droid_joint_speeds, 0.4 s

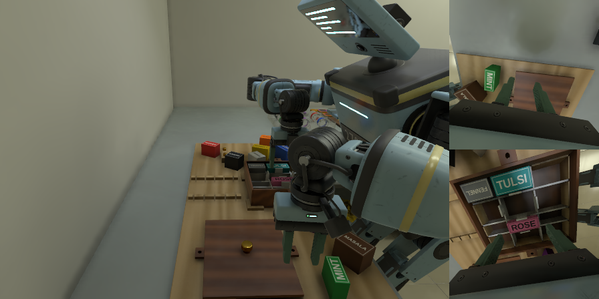R joints 113 21 -86 127 91 -93 16, 323 -36 126, 0 1 -100, -100 0 0, 87. L joints 119 77 -91 121 93 -93 128, 403 380 140, 0 0 -100, 99 -11 0, 40. Torso joints 435. Base. Camera 563 756 511, -4 -92 -39, -100 4 2

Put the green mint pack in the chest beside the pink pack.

[-0.01, -0.02, -0.01, -0.06, 0.00, 0.00, -0.03, 0.21, -0.02, 0.00, -0.01, -0.05, -0.01, 0.03, -0.04, 0.64, 0.000, -0.161, -0.100, 0.014]
